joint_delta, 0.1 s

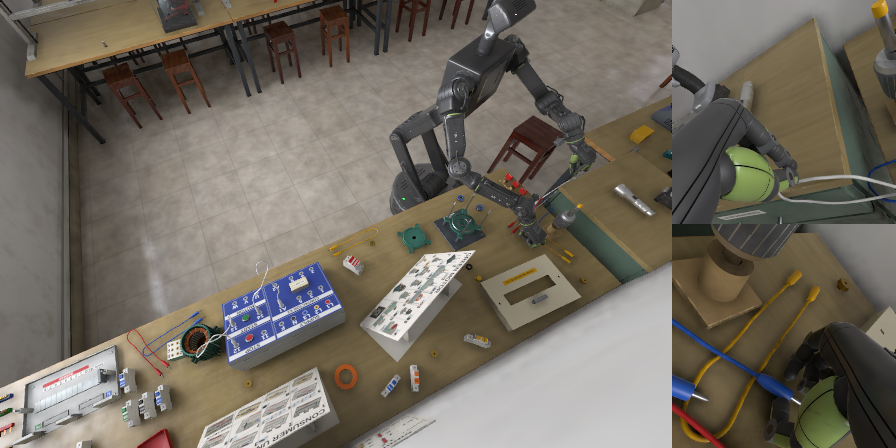R joints 47 34 -42 58 48 -49 5, 646 -326 775, 2 1 -100, 99 10 2, 9, tips 17 30 106, 18 64 107, 6 43 75, -10 41 66, -21 39 60. L joints 60 3 -54 83 13 -85 51, 604 -37 962, 19 -3 -98, -98 6 -19, 0, tips 13 -40 125, 17 -51 125, 6 -44 69, -10 -41 62, -21 -40 56. Torso joints 413. Base. Camera 534 -1341 2018, -39 33 -86, 70 72 -4

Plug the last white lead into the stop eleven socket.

R499498499495500502498501t500500500i500501500m500500500l500500500 L500499500499500501500500t502497498i500500500m500500500r500500500l500499500 B500500500
